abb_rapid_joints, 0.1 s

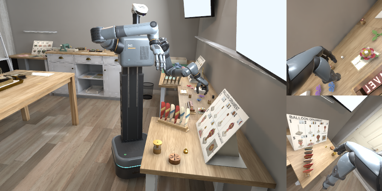R joints 96 47 -66 103 -111 89 -103, 504 38 386, 0 0 -100, 100 0 0, 96, tips 17 -13 122, 29 106 123, 6 107 125, -18 107 121. L joints -25 26 8 129 -5 -93 56, 341 481 122, -13 3 -99, -50 -87 4, 22, tips 17 -19 124, 26 -73 125, 6 -43 75, -13 -40 66. Torso joints 688. Base. Camera 1665 -406 632, -90 27 -34, 28 96 2
T_ROB_R: MoveAbsJ [95.7,46.6,-66.5,103.5,-110.6,89.1,-103.4], vmax, fine, tool0;
T_ROB_R: g_MoveTo 96.0;
T_ROB_R: Set_thumb [16.8,-12.7,121.9];
T_ROB_R: Set_index [29.1,106.0,123.5];
T_ROB_R: Set_middle [5.6,107.0,124.6];
T_ROB_R: Set_ring [-18.0,106.8,121.1];
T_ROB_L: MoveAbsJ [-25.1,26.0,8.0,129.1,-4.6,-92.5,56.1], vmax, fine, tool0;
T_ROB_L: g_MoveTo 22.4;
T_ROB_L: Set_thumb [16.6,-19.4,123.9];
T_ROB_L: Set_index [25.9,-73.1,124.7];
T_ROB_L: Set_middle [5.6,-43.4,74.6];
T_ROB_L: Set_ring [-13.1,-40.2,66.5];
Set_torso [688.3];
Set_base [0.0,0.0,0.0];

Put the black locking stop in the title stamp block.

T_ROB_L: MoveAbsJ [-26.9,30.9,14.1,129.1,4.8,-88.7,46.5], vmax, fine, tool0;
T_ROB_L: g_MoveTo 22.3;
T_ROB_L: Set_thumb [17.0,-19.0,123.6];
T_ROB_L: Set_index [25.8,-73.9,124.7];
T_ROB_L: Set_middle [5.6,-43.7,74.0];
T_ROB_L: Set_ring [-13.1,-40.3,66.5];
